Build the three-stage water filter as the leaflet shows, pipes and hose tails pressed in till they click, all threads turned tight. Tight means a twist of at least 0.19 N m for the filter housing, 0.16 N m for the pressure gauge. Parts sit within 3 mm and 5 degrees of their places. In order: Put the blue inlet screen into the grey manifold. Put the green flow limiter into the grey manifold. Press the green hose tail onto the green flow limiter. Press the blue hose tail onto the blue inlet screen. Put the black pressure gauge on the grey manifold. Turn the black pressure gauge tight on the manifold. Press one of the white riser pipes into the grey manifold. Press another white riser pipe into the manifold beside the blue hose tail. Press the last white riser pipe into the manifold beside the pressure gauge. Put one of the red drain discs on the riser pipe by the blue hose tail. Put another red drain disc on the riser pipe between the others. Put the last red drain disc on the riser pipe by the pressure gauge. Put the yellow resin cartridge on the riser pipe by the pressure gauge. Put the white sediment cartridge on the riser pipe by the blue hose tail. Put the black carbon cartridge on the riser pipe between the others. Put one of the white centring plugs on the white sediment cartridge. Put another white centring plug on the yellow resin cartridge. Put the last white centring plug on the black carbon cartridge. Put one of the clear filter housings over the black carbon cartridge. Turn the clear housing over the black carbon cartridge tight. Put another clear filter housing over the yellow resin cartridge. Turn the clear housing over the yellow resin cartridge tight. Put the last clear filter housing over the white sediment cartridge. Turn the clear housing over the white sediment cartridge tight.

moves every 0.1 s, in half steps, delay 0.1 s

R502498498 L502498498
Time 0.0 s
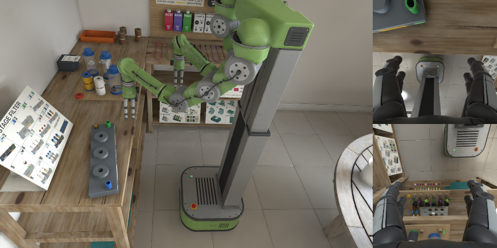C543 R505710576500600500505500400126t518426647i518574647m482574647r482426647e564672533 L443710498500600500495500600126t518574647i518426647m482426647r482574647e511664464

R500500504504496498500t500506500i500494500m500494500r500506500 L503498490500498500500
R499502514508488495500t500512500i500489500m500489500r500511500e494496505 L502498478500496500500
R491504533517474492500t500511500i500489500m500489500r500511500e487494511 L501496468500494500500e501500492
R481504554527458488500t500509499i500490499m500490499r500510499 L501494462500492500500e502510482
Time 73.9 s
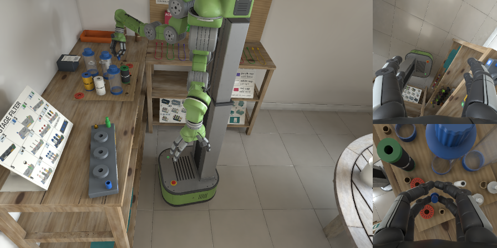C543 R394704638488591461404500529000t518493646i518506646m482513647r482486647e463648616 L521686406500600500409500459126t518574647i518426647m482426647r482574647e527649478

R489412438501500491500
R486420431501500491500
R484430423500500494500
R482440416500500494500
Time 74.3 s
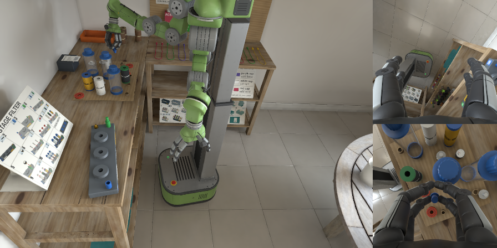C543 R391684623494593464405505530000t518493646i518506646m482513647r482486647e462635608 L521686406500600500409500459126t518574647i518426647m482426647r482574647e527649478

R481452407500500494500
R479468402e492486461
R482482399499500498500e494498460
R486494397499500498500e497504459
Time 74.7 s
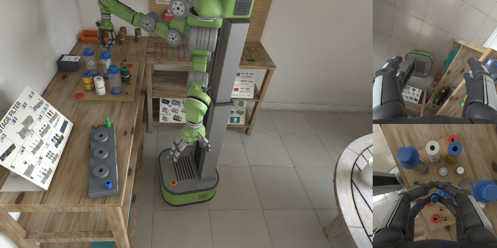C543 R387675603497594465405508530000t518493646i518506646m482513647r482486647e460632599 L521686406500600500409500459126t518574647i518426647m482426647r482574647e527649478

R491504398499502498500e502510460
R500514399e506518460
R506520400497502499500e513520462
R515524401497504499500e520522462
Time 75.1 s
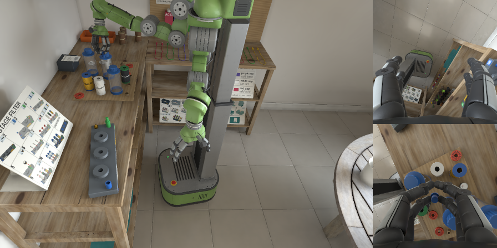C543 R385676583498594465405509531000t518493646i518506646m482513647r482486647e461634592 L521686406500600500409500459126t518574647i518426647m482426647r482574647e527650478

R525528406499506498500e525534465 Le499498498
R536532409499506498500e531540467
R543534411497506499500e539540471 Le500500500
R551532417497504499500e543544476 Le500498500
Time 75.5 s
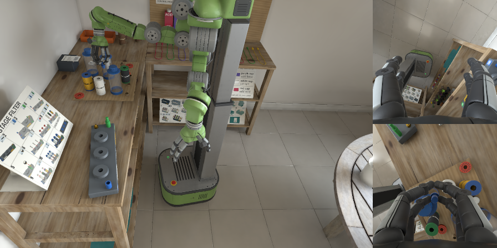C543 R390682562498594465407511535000t518493646i518506646m482513647r482486647e467640584 L521686406500600500409500459126t518574647i518426647m482426647r482574647e527650478

R558530419497504499500e550540478
R564526423497504503500e558534484
R569524426497502505500e562544489 Le499500498
R574522428496500508500e565542494
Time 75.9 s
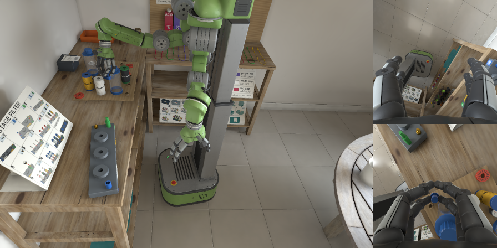C543 R404690541495593465408510538000t518493646i518506646m482513647r482486647e482652579 L521686406500600500409500459126t518574647i518426647m482426647r482574647e527650478

R575520432497498509500e570530501
R573516439497498509500e566526509 Le500500500
R567514447497500509500
R558512457496500508500
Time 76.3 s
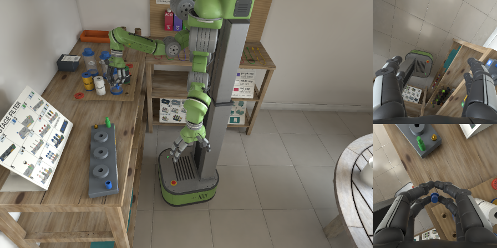C543 R420694527488592463408503538000t518493646i518506646m482513647r482486647e497658580 L521686406500600500409500459126t518574647i518426647m482426647r482574647e527649478

R546508466495498506500
R529504480497498505500
R518504490
R509502495
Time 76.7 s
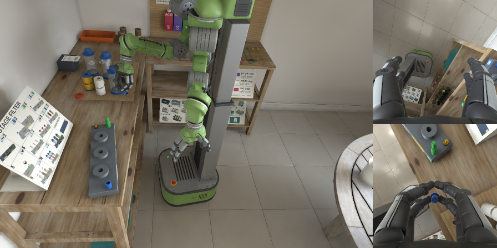C543 R428695520484591461407500538000t518493646i518506646m482513647r482486647e502659582 L521686406500600500409500459126t518574647i518426647m482426647r482574647e527650478

R504500499
hold
hold
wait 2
R499500504
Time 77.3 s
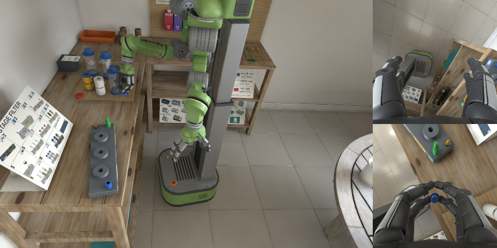C543 R429696519484591461407500537000t518493646i518506646m482513647r482486647e503660583 L521686406500600500409500459126t518574647i518426647m482426647r482574647e527650478

hold
hold
hold
B501502501
B506509504
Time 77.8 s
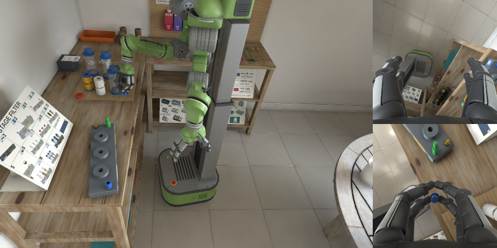C543 R429696520484591461407500537000t518493646i518506646m482513647r482486647e502660583 L521686406500600500409500459126t518574647i518426647m482426647r482574647e527650478

B512518508
B518528512
B523536516
B528543519
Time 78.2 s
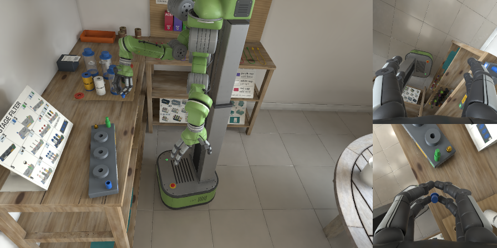C543 R427696508485590460406500535000t518493646i518506646m482513647r482486647e496660568 L522685397500600499410499456126t518574647i518426647m482426647r482574647e525650465

B531549521
B534553523
B535555525
B535556525
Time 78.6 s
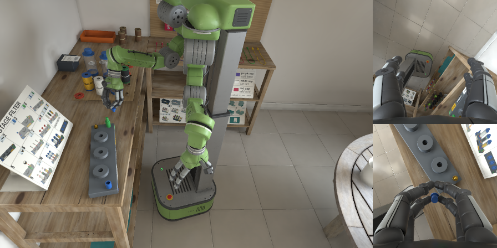C543 R421696479488591460404500529000t518493646i518506646m482513647r482486647e489660548 L522686373500600500413500451126t518574647i518426647m482426647r482574647e522650446

B534554524
B532551522
B529545520
B525539518
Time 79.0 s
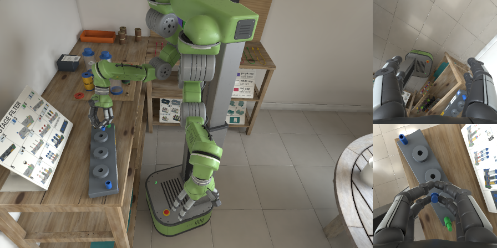C543 R416696440491591459402500522000t518493646i518506646m482513647r482486647e478660512 L526686343500600500417500444126t518574647i518426647m482426647r482574647e520649413

B521532515
B515523510
B509514506
hold
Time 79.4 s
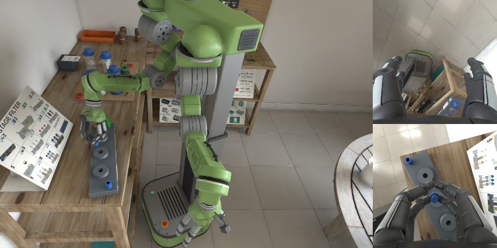C543 R415696422492591459402500518000t518493646i518506646m482513647r482486647e475660499 L529686329500600501419500441126t518574647i518426647m482426647r482574647e520649402

hold
hold
hold
hold
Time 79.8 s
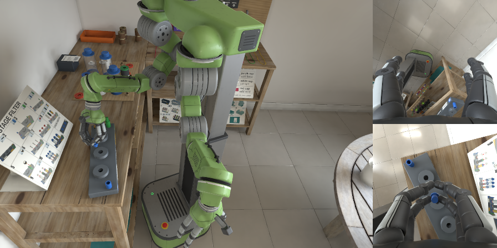C543 R416696421493591459402500517000t518493646i518506646m482513647r482486647e475660498 L529686329500600500419500441126t518574647i518426647m482426647r482574647e520649401

hold
hold
hold
hold
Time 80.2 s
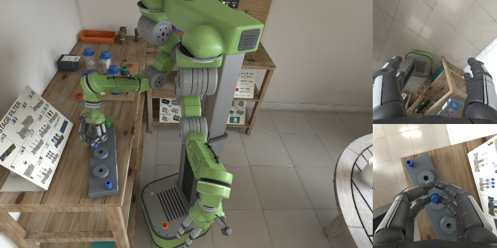C543 R416696420493591459402500517000t518493646i518506646m482513647r482486647e474660497 L529686328500600500419500441126t518574647i518426647m482426647r482574647e520650400

hold
hold
E506500
E526500
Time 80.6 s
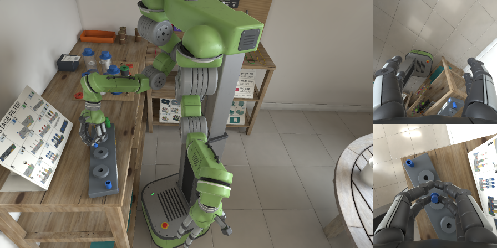C543 R416696421493591459402500517000t518493646i518506646m482513647r482486647e475660497 L529686329500600500419500441126t518574647i518426647m482426647r482574647e520650400

E555499
E578499
E583499
E566500
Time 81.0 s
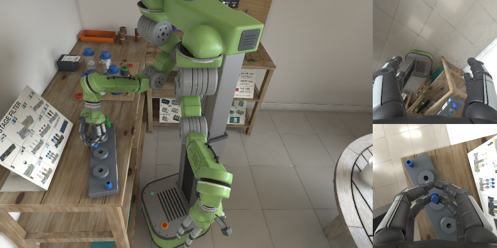C543 R416696421493591459402500517000t518493646i518506646m482513647r482486647e475660497 L529686328500600500419500441126t518574647i518426647m482426647r482574647e520650400

hold
hold
hold
hold
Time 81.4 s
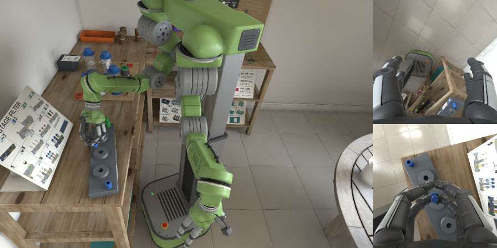C543 R416696421493591459402500517000t518493646i518506646m482513647r482486647e475660497 L529686329500600500419500441126t518574647i518426647m482426647r482574647e520650400

hold
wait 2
R504502493
R511506480
R519512462
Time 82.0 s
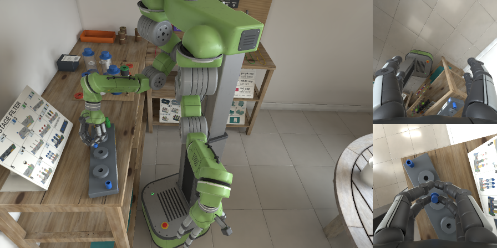C543 R416696420493591459402500517000t518493646i518506646m482513647r482486647e474660497 L529686329500600500419500441126t518574647i518426647m482426647r482574647e520650400

R526516445
R535522431498502499500
R541528425
R544526424
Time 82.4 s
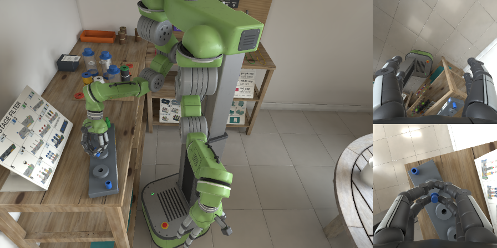C543 R423701406493591459402500518000t518493646i518506646m482513647r482486647e471661492 L529686329500600500419500441126t518574647i518426647m482426647r482574647e520650400

R543526426499500502500
R539522431497502501500
R533518437
R526516452498502499500
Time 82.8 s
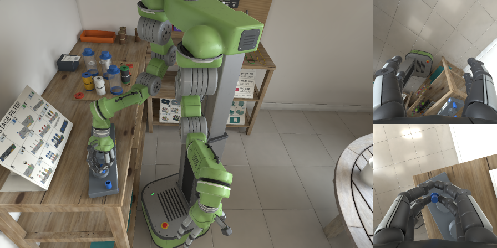C543 R430706392492591459402500519000t518493646i518506646m482513647r482486647e470662486 L529686328500600500419500441126t518574647i518426647m482426647r482574647e520650400

R519518466
R510514482
R504510495
hold
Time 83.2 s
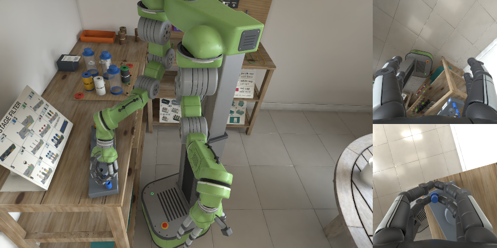C543 R435710383492591459402500520000t518493646i518506646m482513647r482486647e469662480 L529686328500600500419500441126t518574647i518426647m482426647r482574647e520650400

R501502503
hold
R501500503
hold
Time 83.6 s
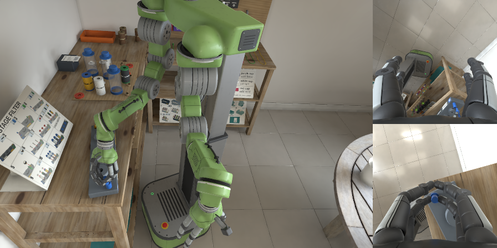C543 R435711383492591459402500520000t518493646i518506646m482513647r482486647e469662480 L529686328500600500419500441126t518574647i518426647m482426647r482574647e520650400

R501500503500502500500
hold
hold
R501500509
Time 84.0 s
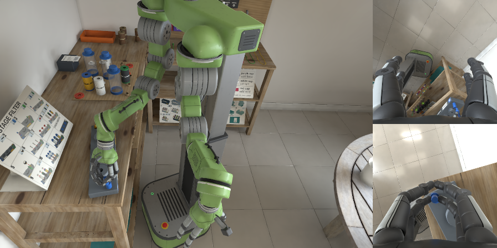C543 R435711383491591459402500521000t518493646i518506646m482513647r482486647e469662480 L529686328500600500419500441126t518574647i518426647m482426647r482574647e520650400

R501502515
R503502516499498502500
R503502511
R502500507500500500500
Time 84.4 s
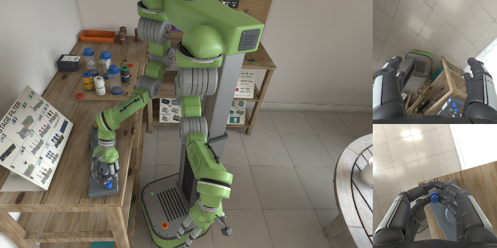C543 R435712385491591459402499520000t518493646i518506646m482513647r482486647e470663482 L529686328500600500419500441126t518574647i518426647m482426647r482574647e520650400

R501500504
hold
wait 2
R500500506
R500504506
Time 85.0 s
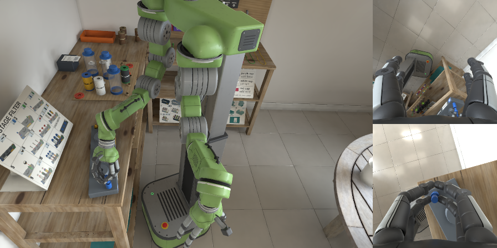C543 R435712386491591459402500520000t518493646i518506646m482513647r482486647e470663483 L529686328500600500419500441126t518574647i518426647m482426647r482574647e520650400

R500506506
R501506504
R499508502
R499510502
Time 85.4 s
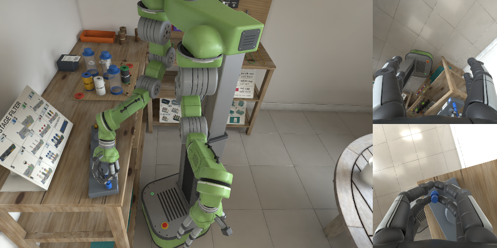C543 R435713386491591459402500520000t518493646i518506646m482513647r482486647e470663483 L529686328500600500419500441126t518574647i518426647m482426647r482574647e520650400

R501510503
R501506503
hold
hold
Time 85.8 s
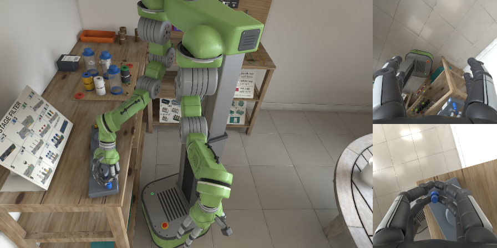C543 R435716386491591459402500520000t518493646i518506646m482513647r482486647e470664483 L529686328500600500419500441126t518574647i518426647m482426647r482574647e520650400

hold
R501508503
R501518503
R499522502
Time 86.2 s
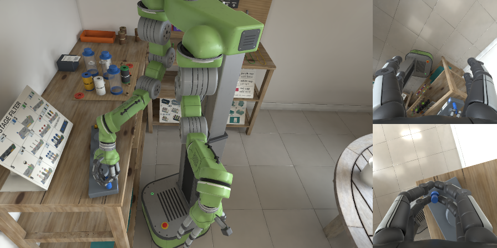C543 R435717386491591459402500520000t518493646i518506646m482513647r482486647e470664483 L529686328500600500419500441126t518574647i518426647m482426647r482574647e520650400

R499526502
R499530502
R500536500
R500538500
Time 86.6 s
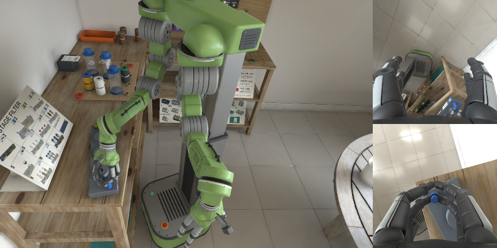C543 R435718386491590458402499520000t518493646i518506646m482513646r482485646e470664483 L530686329500600500419500441126t518574647i518426647m482426647r482574647e520650400

hold
R499528502
R501520503
R501510504
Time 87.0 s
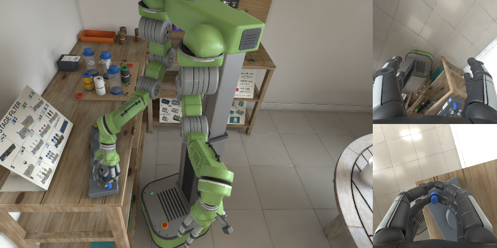C543 R435718386491591459402499520000t518493646i518506646m482513645r482485645e470664482 L530686329500600500419500441126t518574647i518426647m482426647r482574647e520650400

R500502506
R501498504
R501494504
hold
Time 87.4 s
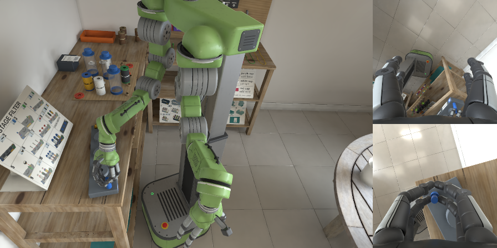C543 R435717386491591459402500520000t518493646i518506646m482513647r482485647e470664483 L529686328500600500419500441126t518574647i518426647m482426647r482574647e520650400

R501492503
hold
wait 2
Rt500500499i500498499m500495498r500505498
Rt500495500i500504500m500500499r500501499
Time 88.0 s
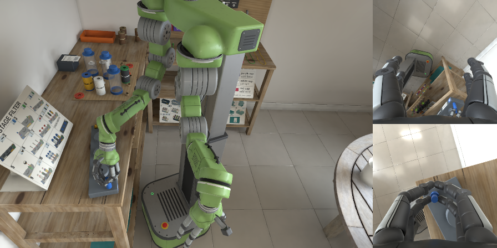C543 R435717386491591459402500520000t518493646i518506646m482513647r482486647e470664483 L529686328500600500419500441126t518574647i518426647m482426647r482574647e520649400

Rt500490501i500511501m500505500r500497500
Rt500489501i500513501m500507500r500495500
Rr500495500
Rr500497500
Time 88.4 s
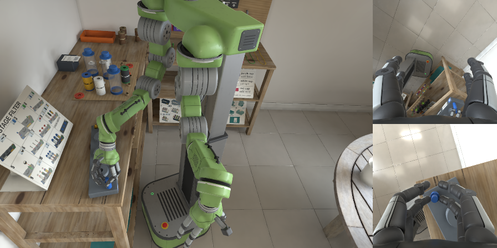C543 R435716386491591459402500520018t518482647i518516646m482518647r482482647e470664483 L529686328500600500419500441126t518574647i518426647m482426647r482574647e520650400

Rm500501500
hold
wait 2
R501488503
R500476506t500497500i500503500m500503500r500498500
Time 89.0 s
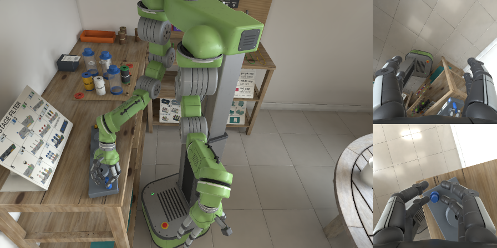C543 R435715386491591459402500520023t518480647i518519647m482520647r482480647e470664483 L529686328500600500419500441126t518574647i518426647m482426647r482574647e520650400

R496468520t500492500i500508500m500508500r500492500
R492470537503496499500t500489500i500511500m500511500r500489500
R484482562506492500500e507502532
R475496584506490502500
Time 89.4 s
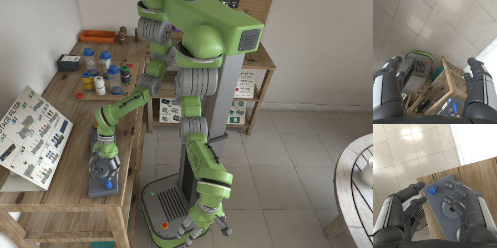C543 R433710391492591459402500518040t518471647i518528647m482528647r482472647e471662486 L529686328500600500419500441126t518574647i518426647m482426647r482574647e520650400

R468508593505488504500
R464514591507488504500
R461516588507490504500
R461514586508492502500
